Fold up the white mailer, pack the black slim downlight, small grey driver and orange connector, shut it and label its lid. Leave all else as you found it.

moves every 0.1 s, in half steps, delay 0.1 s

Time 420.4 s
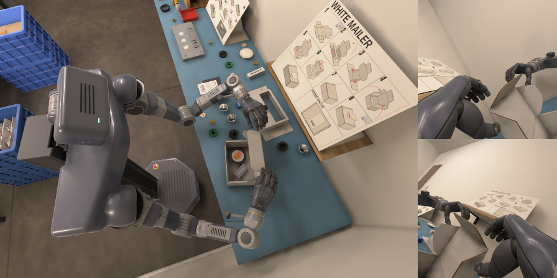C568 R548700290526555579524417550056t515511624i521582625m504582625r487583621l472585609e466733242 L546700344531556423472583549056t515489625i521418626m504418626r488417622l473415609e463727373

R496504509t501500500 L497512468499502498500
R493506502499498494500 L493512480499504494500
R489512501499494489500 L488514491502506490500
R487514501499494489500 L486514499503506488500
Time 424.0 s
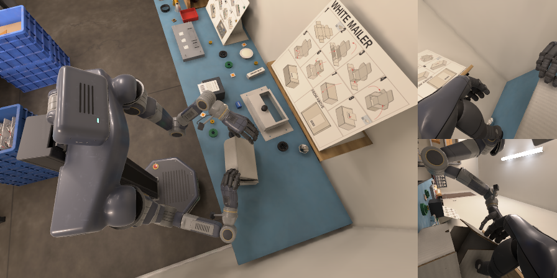C568 R524721293549527583452429551050t515515624i521579626m504580626r488578621l472575609e444742252 L535699330550583477434554553066t515494625i521413626m504412625r488412622l473411609e452734361

L492506467504474526500
L489506470504474526500
L486508474504472526500
L485508476504472526500
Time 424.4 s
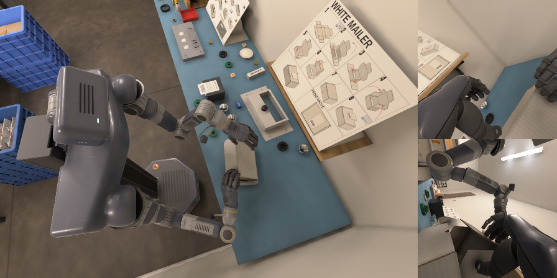C568 R524721293549527583452429551050t515514624i521579626m504580626r488578621l472575609e444742252 L533701322534593489414535536066t515494625i521413626m504412625r488412622l473411609e461729354

L487506478503474528500
L488506481503474528500
L487506485502476523500
L492504492503486513500
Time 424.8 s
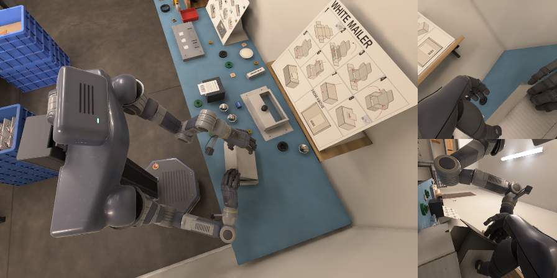C568 R524721293549527583452429551050t515514624i521579626m504580626r488578621l472575609e444742252 L530703318518598496404518520066t515494625i521413626m504412625r488412622l473411609e466724349

L497500497501496504500
hold
hold
L498500501500500500500
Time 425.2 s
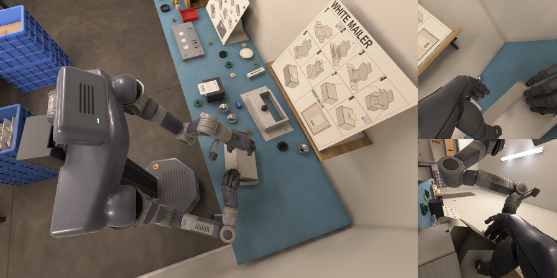C568 R524721293549527583452429551050t515514624i521579626m504580626r488578621l472575609e444742252 L529704317512599498402512514066t515494625i521413626m504412625r488412622l473411609e467722347

hold
L496508501499500504500
L493522502500500508500
L491532502503500513500
L490536500503500513500
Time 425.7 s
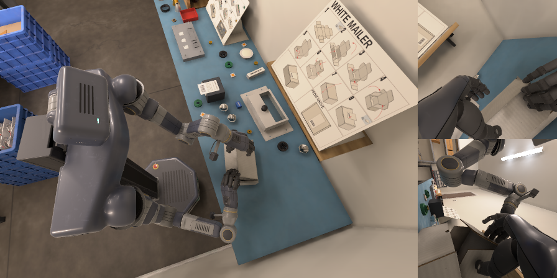C568 R524721293549527583452429551050t515514624i521579626m504580626r488578621l472575609e444742252 L528707317507600499401507514066t515494625i521413626m504412625r488412622l473411609e467723347

Ri500499500m500499500 L490532500501500511500
Ri500499500m500499500 L492526500
R502484484t500498500i500502500m500502500r500502500l500502500 L496522501
R502452451t500497500i500503500m500503500r500503500l500503500 L496520501
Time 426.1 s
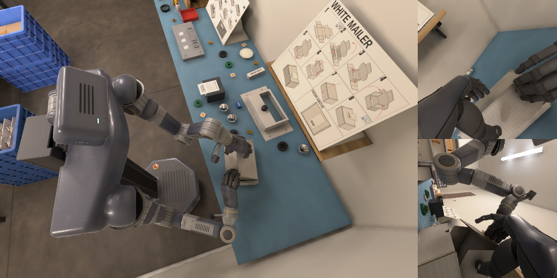C568 R524721293549527583452429551051t515514624i521579626m504580626r488578621l472575609e444742252 L526714317501600500401501514066t515494625i521413626m504412625r488412622l473411609e464725347

R502452441499500506500t500499500i500501500m500501500r500501500l500501500 L496516501
R502486457498500518500t500497500i500503500m500503500r500504500l500508500 L496508501
R506514475495502528500t501500500i500500499m500499500r500501500l500506500
R509526482493504529500l500505500 L498502501t500497500i500501500m500501500r500505500l500505500
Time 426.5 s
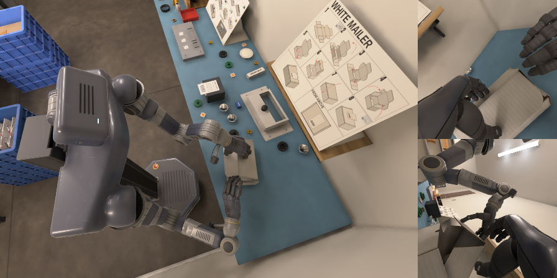C568 R525715282546533582459426553057t515511624i521582626m504583626r488582621l472581609e448741249 L525716317501600500401501514068t515495625i521412626m504412625r488412622l473411609e462727348

R509530488493504529500t500505500i500499500m500498499r500497500l500498500 Lt500493500i500503500m500502500l500505500
R512530495493504529500t501518498i500492500m500495499 Ll500503499
R514532501493504529500t500505500i500495500m500495499r500495500l500495500 Lt500493500i500504500m500502500r500502500l499499498
R515532508493504527500i500499500m500499500e502498490 Li500505500m500503500r500503500l499500498
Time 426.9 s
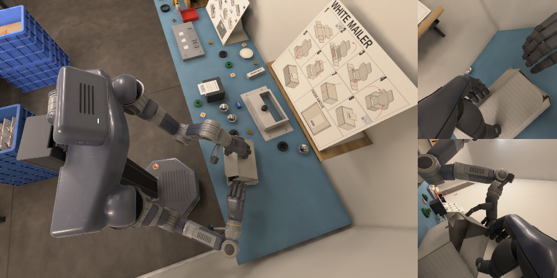C568 R528723280540547579478421558041t516522623i521577625m504579625r488579621l472581609e449740248 L525716317501600500401501514063t515491625i521413625m504414626r488417622l473417610e462727348

R516532512493504527500t500508499i500495500m500496500r500495500l500495500 Ll499501499
R517530515493504529500t500501500i500497500m500497500r500497500l500497500 Lt500498500r500502500
R515528516495504530500t500502500i500495500m500496500r500495500l500495500 Lt500499500i500502500
R515528516493504527500i500497500m500496500 Lr500501500
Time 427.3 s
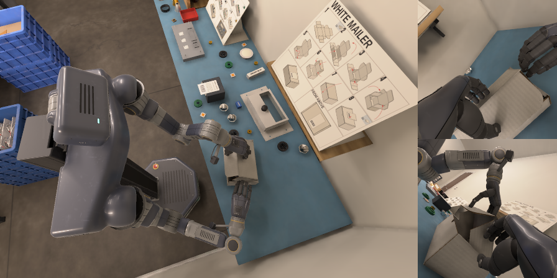C568 R531730282530558575497422562035t515524624i521573625m504575625r488574621l472575609e450740246 L526717317501600500401501514060t515490625i521414625m504415626r488420622l472418609e462727348

R512526511495502519500i500497500m500496500 L498504501498502491500t500499500i500501500m500501500
R505524505t500507499i500496499m500499500 L498512501496504476500t500499500i500501500m500499500r500499500
R499522504500500502500t501521495i500490498m500496499 L499514504495504470500t500492499i500504500m500502499r500500499
R497522503t503529490i500485496m500493498 L499510504497504472500
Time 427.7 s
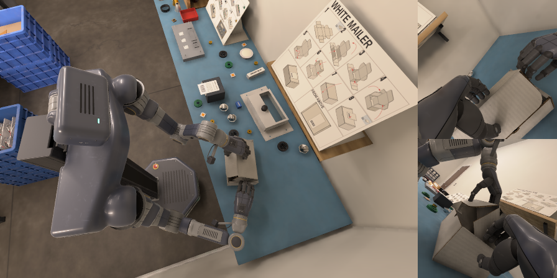C568 R533737284524563574507423564028t515527623i521568625m504571625r488571621l472572609e451740246 L526718317512599498402512516060t515490625i521415625m504415626r488420622l472418609e458730350

R498524501t499492502i500503501m500499501 L501506502498504477500t500493500i500504500m500503500r500502500l500502500
R498532501i500503501 L503506503497506479500t500494500i500505500m500503500r500503501l500503500
R499534504i500501501 L506508501497506481500i500505500m500503500
Rm500498500 L506508501497506481500t501494500i500505500m500503500r500503500l500503500
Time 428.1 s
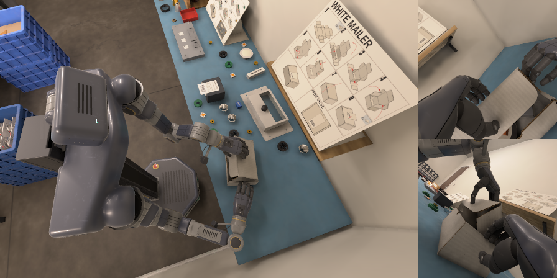C568 R533739283525562575506422562032t515528624i521575626m504574625r488571621l472572609e451740246 L527719317529596495406529519050t515484624i521419625m504419625r488422622l472420609e448736354

Ri501494500m500495500 L505508503498506481500t501494500m500503500r500503500
Ri501491499m500493500 L507510504498506481500t502494500i500503500m500503500r500503500l500503500
Ri501490499m500492500 L506508501498504485500t501494499i500504499m500503500r500503500l500503500
Ri500489498m500491499 Li500504499m500503500r500503500l500503500
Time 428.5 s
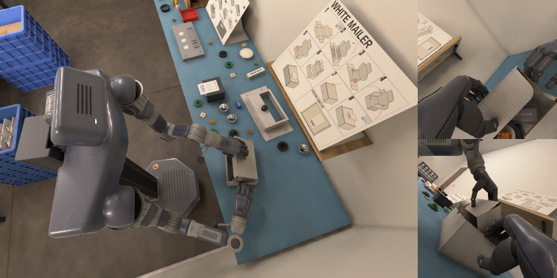C568 R533739282525561575506421561037t514524624i521577626m504575626r488571621l472572609e451740246 L528721317541591492412542522042t515480624i521423625m504423625r488426622l472424609e439739357

Ri500488498m500490499 L500510502498500491500t501495500i500504500r500503500l500503500
Ri500487498m500490499 L491524502497502481500t501495500m500502500
Ri500486498m500489499 L483534502496502476500i500504500
Ri500486498m500489499 L481538503497500479500t501495499i500505500m500502500r500502500l500502500
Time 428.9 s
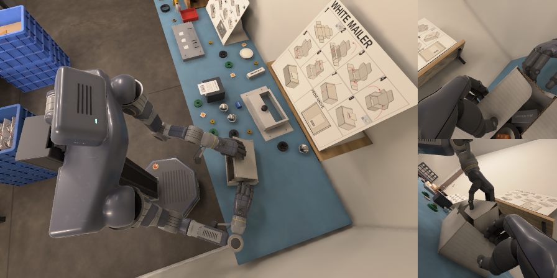C568 R533739283525561576506421561036t514524624i521575626m504574626r488571621l472572609e451740246 L527723317551586490417551522039t515478624i521424625m504426625r488429622l473427609e431742359

Ri500485498m500489499 L485530502498500485500t501495499
Ri500485497m500488498 L494516500
Ri500484497 Li500506499
Rm500488498 L502504500500500500500r500502499
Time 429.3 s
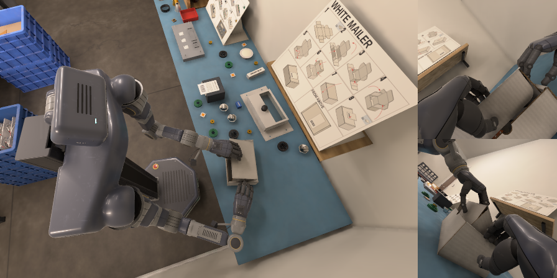C568 R533739283525560576506421561034t514524624i521573626m504572626r488571621l472572609e451740246 L524727317558581489422559522040t515479624i521423626m504425625r488430622l473428609e417743362

Ri500483497m500488498 Lt500496499i500505499
Ri500483496m500488498 Lt500498500i500504500r500501500
Rm500487498 Li500503500m500502500r500499500
Ri500482496m500487497 Lt500498500
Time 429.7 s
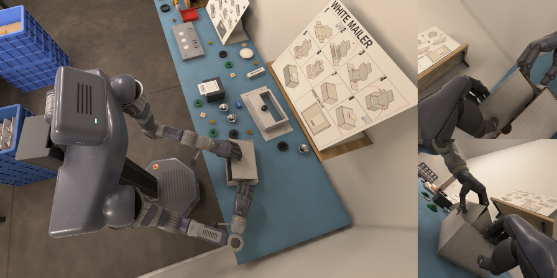C568 R533739283525560576506421561034t514524624i521573626m504572626r488571621l472572609e451740246 L524728317558580489422559522041t515480624i521423626m504426625r488430622l473428609e417743362

Lt500498500m500501500r500501500
Ri501482496 Lr499500500
Ri501482495 L501502502501500504500t500499500i500502500m500501500r500499500
Ri500481495 L500500502502498515500t500499500i500501500m500501500r500499500
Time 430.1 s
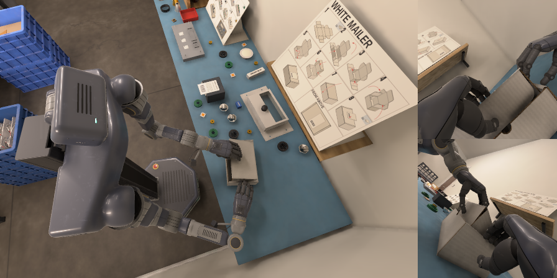C568 R533738283525560576505421561033t514524624i521572626m504571626r488571621l472572609e451740246 L524728317558581489422559522042t515481625i521423626m504425626r487430622l473428609e417743362

L500498500502496523500t500501500i500499500m500499500r501499500l500499500
R500530508m501487497 L500500500503496528500t499501500i500498500m500498500r500498500l500497500
Ri500481495 L498500500505496530500t499499500i500500499m500500499r500499500l500498500
Ri500480495 L498500500505496530500t499499500i500499500m500500499r500498500l500497500
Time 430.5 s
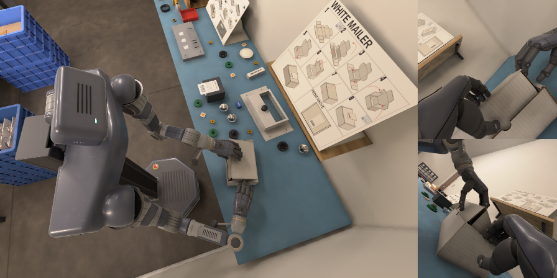C568 R533738283525560576505421561033t514524624i521572626m504571626r488571621l472572609e451740246 L523727317544590492413544521050t516485625i521419626m504421626r488428622l473427609e426742360

L498502501503496530500t500502500i500498500m500499500r500497500l500497500
Ri499480494 L496502501503496530500i500498500m500499500r500497500l500497500
Ri499479494m500487496 L496504501504496524500i500498500r500498500l500498500
L496514501501498506500
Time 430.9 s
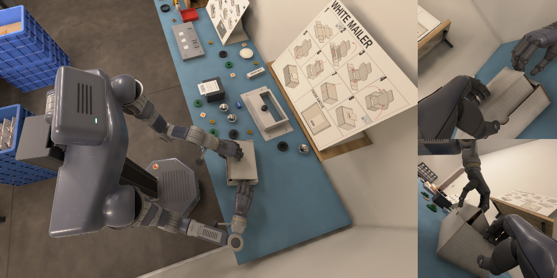C568 R533738283525560576506421561033t514524624i522572626m504570625r488571621l472572609e451740246 L521727317523597497404523519054t515486625i521416626m504416626r487425622l473423609e441739356

R498530508491500504500 L493526502498500491500t500502499m500503499r500495500l500494500
L491530502496500484500t500501500i500501500r500495500l500495500
R499522506t501497500i499481494m500490497r500502500l501503500 L493530502496500483500i500504500r500496500l500496500
R501494502 L494532500497502481500t500496500i500501500m500502500r500498500
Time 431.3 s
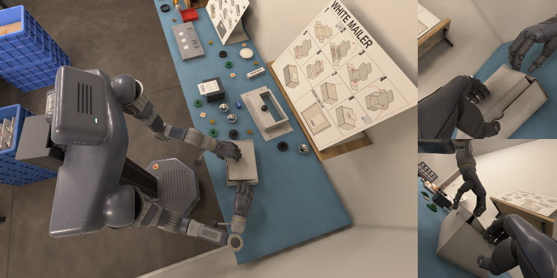C568 R533738283525561575506421561032t514524624i522571626m504570625r488571621l472572609e451740246 L520732317530595495407531518056t515487625i521416626m504416625r487420622l473418609e433741358

R502470492m500491497l500502500 L492532500497502481500t500501500i500502500m500502500l500498500
R501464469i499486496m500496498 L489528501497500481500m500502500r500499500
R500468451i499505502m500508502 L489522501498500483500m500503500
R499472446i500516505m500511503 L490516500498500491500
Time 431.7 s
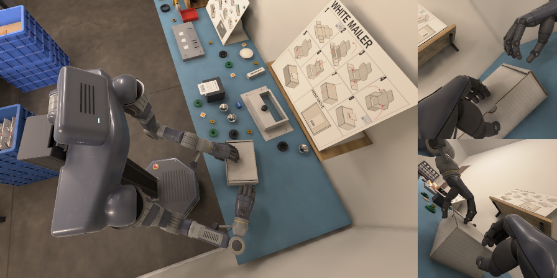C568 R534733279524563573507423564022t515521624i521554621m504562622r488573621l472575609e453739245 L519738317543590492412544518055t515487625i521418626m504416625r487419622l473416609e418743362

R499478454i500516504 Lm501506500
R500488475
Li500503499m501509499
Ri500502500 Lm501509499
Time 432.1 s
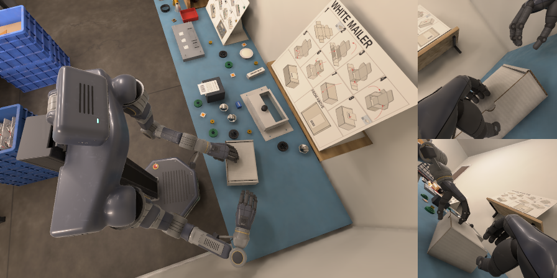C568 R534729271524564573507424564036t515521624i521572625m504572625r488573621l472575609e456737242 L519738317546588492413547517057t515488625i521418625m504414625r487419622l473416609e414743363

Lm501510499
Li500503500m501511499
Lm501512499
R498500501
R498502501 Li499503500m501513498
hold
Lm501513498
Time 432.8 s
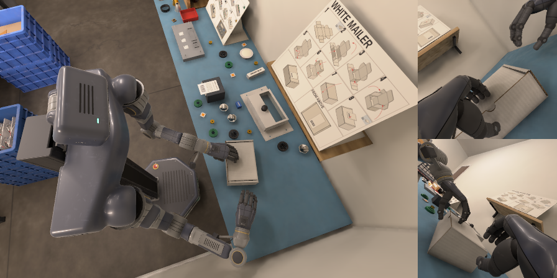C568 R534730271524564573507424564037t515521624i521573625m504572625r488573621l472575609e456737242 L519738317547588492414547517055t515488625i521419625m504416625r487419622l473416609e414743363

hold
Rt500502500i500499500m500498500r500499500l500499500 L496510501m501513499
R504496501491498504500t500506499i500498500m500499500r500498500l500498500 L492484500i500501501
R513490499475498510500t500501500i500499500r500499500l500499500 L487446501t500499500i501503501m500511499r500502500l500503500
R517488498466496512500t500506499i500497500m500498500r500499500l500498500 L511434521499504496500t500497500i501502500m499500500r500504500l500505500
R517488496464496512500t500499500i500499500m500499500l500499500 L543452550500506490500t500487499i500507499m499497501r500506500l500507500
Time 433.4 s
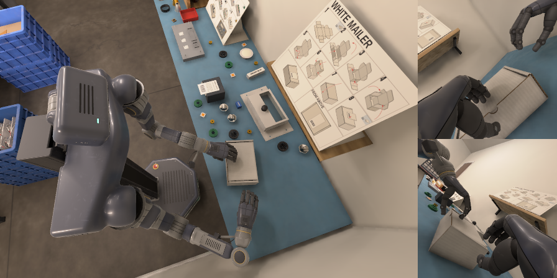C568 R535729271521571568509430571032t515524624i521571625m504571625r488571621l472574609e459736240 L518733317545589492413546517048t515488625i521421626m505428624r487419622l473417609e417743362

R517488498464496512500 L558474572501506486500t500496500i500504500m500499501
R516488500464496514500t500498501 L556486584499506485500t500499500i500501500r500505500l500504500
R515490499466498514500 L545494592498504485500t501489498i500507499m500506499r500504500l500503500
R515490498466498512500e543464476 L534496597498504485500t500497500i500503500m500503500
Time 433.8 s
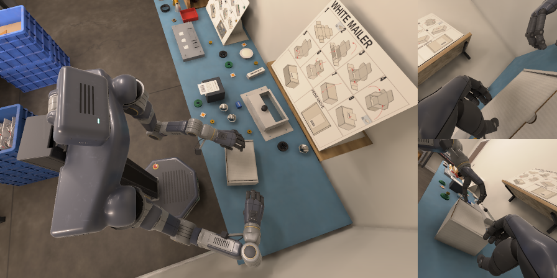C568 R539728269511588546512452587031t515524624i521570625m504570625r488571621l472573609e468730235 L529726331552585490418553522040t515481624i521426626m504426625r487425622l473424609e421743361

R511492499475498508500 L519500599499502485500t500487498i500508499m500504499
L504502602499502485500t499503501i500498501m500499501
L488502600499500487500m500499500
L476498599499500489500
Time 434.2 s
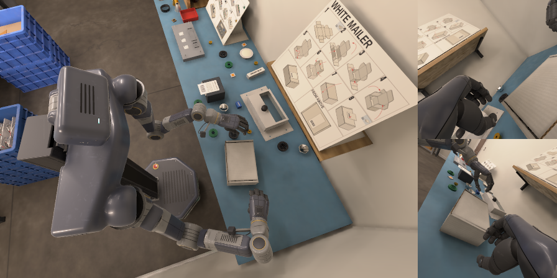C568 R542727268504595530514469594031t515524625i521570625m504570625r488571621l472573609e475725232 L534726352561579488425562523025t515472623i521432625m504430625r487428622l473426609e419743361

L466494597499500489500i500499500
L458494595499498489500
L451494589499496489500
L444494585496496491500
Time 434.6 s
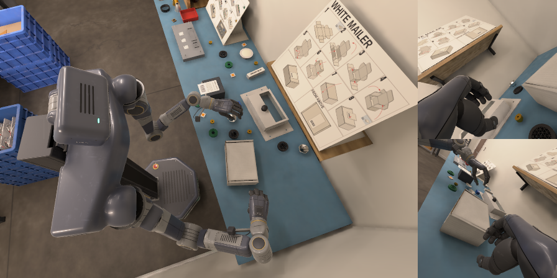C568 R542727268504595531514469594031t515524625i521570625m504570625r488571621l472573609e474725232 L528725374567573487430568521034t515477625i521429626m504429625r487428622l473426609e416743359

L439494582496496491500
L433494578498494491500
L428496575498492493500
L425496570498490493500
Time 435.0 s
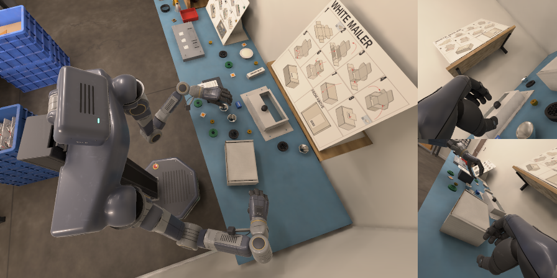C568 R542727268504595531514469594031t515524625i521570625m504570625r488571621l472573609e474725232 L515723392573568489434573517034t515477625i521429626m504429625r487428622l473426609e414743357

L420498565496488493500
L415504559496484493500
L413510553496480493500
L412516548496476491500
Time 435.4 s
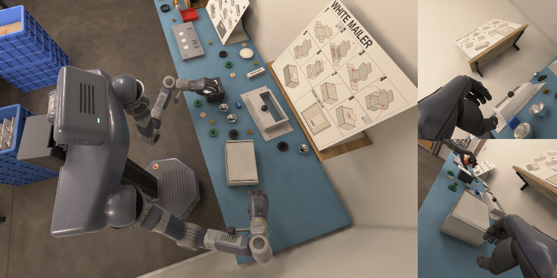C568 R542727268504595531514469594031t515524625i521570625m504570625r488571621l472573609e474725232 L498723407577563495437578509034t515477625i521429626m504429625r487428622l473426609e412742353

L416524541498472493500
L422532534497468495500
L430536526497466495500
L437536520499466498500
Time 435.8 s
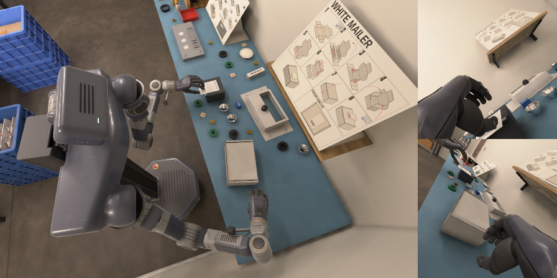C568 R542727268504595531514469594031t515524625i521570625m504570625r488571621l472573609e474725232 L480727417580559510442581494034t515477625i521429626m504429625r487428622l473426609e404739343

L460524511500476498500e487480453
L484510504
L498502501500498500500
hold
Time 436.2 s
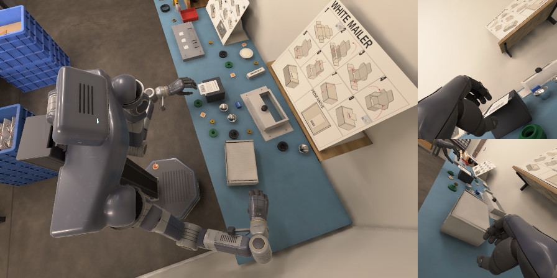C568 R542727268504595531514469594031t515524625i521570625m504570625r488571621l472573609e475725232 L471733420579557524445582484034t515477625i521429626m504429625r487428622l473426609e400735333

hold
L507506506
L517516513500502500500
L525522516500504500500
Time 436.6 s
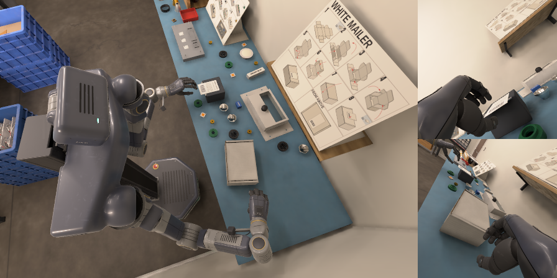C568 R542727268504595531514469594031t515524625i521570625m504570625r488571621l472573609e474725232 L471733420578557524445582484034t515477625i521429626m504429625r487428622l473426609e401736334

L525522516
L525514514500502500500
L526504511
L525500508
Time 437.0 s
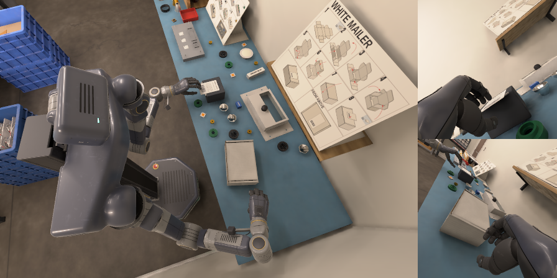C568 R542727268504595531514469594031t515524625i521570625m504570625r488571621l472573609e474725232 L477738424579557522445582485034t515477625i521429626m504429625r487428622l473426609e403738339

L525498508
L517500504
L506500501
hold
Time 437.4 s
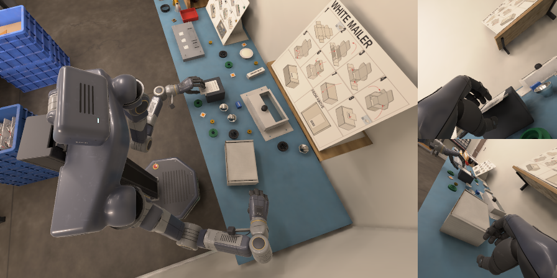C568 R542727268504595531514469594031t515524625i521570625m504570625r488571621l472573609e474725232 L483738425579557522444582485034t515477625i521429626m504429625r487428622l473426609e404739342

Lt500497500i500503500m500501501r500502500l500502500
Lt500494500i500506500m500504501r500505500l500505500
Li500506500m500505500r500505500l500505500
Lt500495500i500507500m500506500r500505500l500505500
Lt500495500i500507500m500506500r500505500l500505500
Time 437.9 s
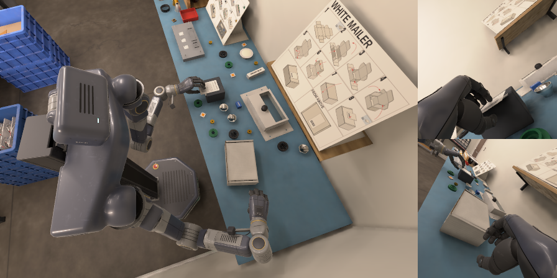C568 R542727268504595531514469594031t515524625i521570625m504570625r488571621l472573609e474725232 L483738425579557522445582485025t515473625i521434626m504432626r487432622l473430609e404739342

Lt500496500i500507500m500506500r500505500l500505500
Lt500495500i500507500m500506500r500505500l500504500
Lt500495500i500502499m500506499r500505500l500504500
Lt500495500m500506500r500505500l500504500
